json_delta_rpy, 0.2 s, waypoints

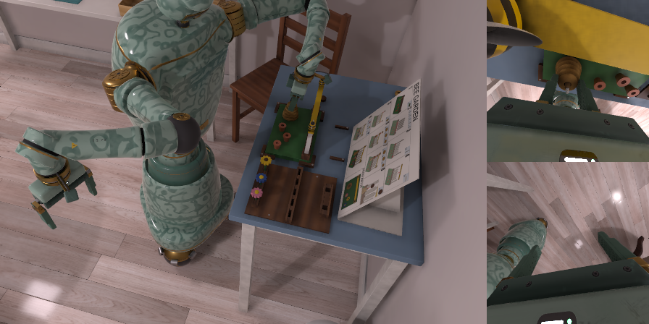R 241 -565 227, 0 0 -100, 0 -100 0, 110. L 384 235 74, -15 -6 -99, 37 -93 0, 37. Base. Camera 877 -776 1038, -37 54 -76, 81 59 3

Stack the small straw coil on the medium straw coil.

{"right": {"position": {"x": 0.2, "y": 0.0, "z": 0.0}}, "left": {"position": {"x": 0.2, "y": 0.0, "z": -0.5}, "rotation": {"roll": 0.0, "pitch": 0.1, "yaw": 0.0}, "grip": 0.43}, "base": {"forward": -0.1, "left": 0.0, "turn_left": 0.0}}
